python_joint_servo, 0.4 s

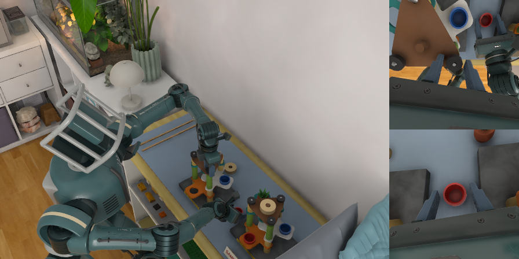R joints 87 -10 -122 66 -113 20 44, 525 210 38, 38 60 -71, 84 -54 0, 59. L joints 98 58 -84 115 -81 99 92, 402 243 227, 0 -1 -100, 57 -82 0, 40. Torso joints 321. Base. Camera 654 -850 1480, -20 71 -68, 97 24 -3
right.servo_j([1.514, -0.168, -2.121, 1.143, -1.977, 0.345, 0.763])
right.gripper.move(0.059)
left.servo_j([1.710, 1.021, -1.474, 2.007, -1.409, 1.730, 1.607])
left.gripper.move(0.040)
torso.move(0.321)
base.move(0.000, 0.000, 0.000)

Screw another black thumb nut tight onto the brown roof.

right.servo_j([1.513, -0.168, -2.121, 1.142, -1.979, 0.345, 0.764])
left.servo_j([1.739, 1.022, -1.511, 2.009, -1.403, 1.712, 2.160])
left.gripper.move(0.035)
